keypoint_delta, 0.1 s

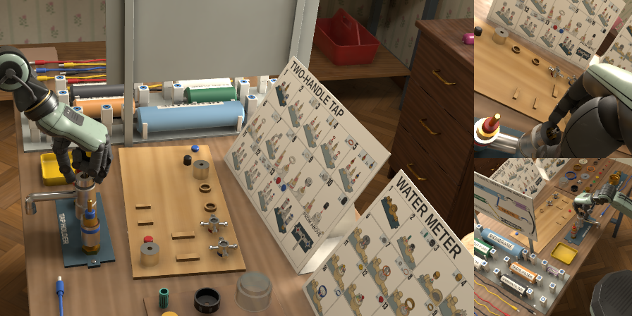R -226 795 1106, 0 100 -1, 100 0 3, 19, tips 18 29 149, 20 83 150, 8 52 80, -13 49 72. Base. Camera 929, 5 55 83, 100 -9 0

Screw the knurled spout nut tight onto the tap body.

R500500499498501490503501513t501500500i500500500m500500507r500499506 B500500500
